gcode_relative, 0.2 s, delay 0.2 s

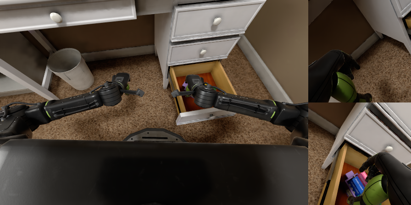R 431 -162 399, 20 -1 -98, 98 -1 20, 40, tips 15 9 124, 15 84 125, 6 44 74, -10 40 66, -22 39 60. L 432 144 404, 21 0 -98, -98 0 -21, 40, tips 15 -9 125, 15 -85 125, 6 -43 74, -10 -40 66, -21 -39 60. Base. Head 1 65. Camera 81 1 956, 43 1 -90, 2 -100 0

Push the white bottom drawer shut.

T1 G91 G1 X-21.9 Y-12.6 Z-1.3 A3.0 B-4.3 C-2.4 S32.3
T1 M100 (index) 0.0 -1.1 0.0
T2 G91 G1 X0.0 Y0.0 Z0.0 A0.0 B0.0 C0.0 S40.0
